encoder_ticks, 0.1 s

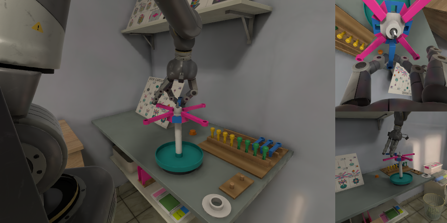R joints 61 14 21 108 -4 54 -136, 505 -314 256, 31 3 -95, 24 96 11, 7, tips 0 -17 175, 30 100 175, 0 13 178, -30 103 173. Torso joints 697. Base. Camera -177 -198 444, 94 -9 -33, -11 -99 -4
2737,2207,2291,3280,2008,2663,496,7,0,-17,175,30,100,175,0,13,178,-30,103,173,697,0,0,2048

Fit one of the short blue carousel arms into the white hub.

2736,2214,2290,3288,2013,2645,498,0,0,9,162,30,99,175,0,-25,155,-30,109,170,697,0,0,2048
